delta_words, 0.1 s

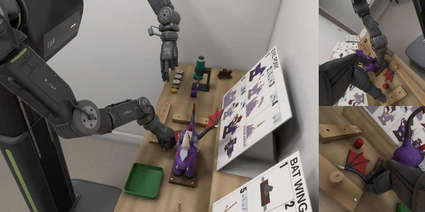R 37 782 755, 0 100 0, 98 0 -18, 13, tips 13 26 105, 20 51 106, 5 51 106, -8 34 55, -18 33 50. L 42 548 910, 17 98 -4, 18 0 98, 81, tips 12 10 103, 20 -89 104, 5 -90 105, -8 -34 55, -18 -32 50. Base. Camera 796, 1 62 79, 100 -2 0

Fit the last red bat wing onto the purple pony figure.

R right 0 close 13t501508498i500497500m500497498r500500500l500500499 L right 0t500499500i500500500m500500500r500501499l501500499 B500500500
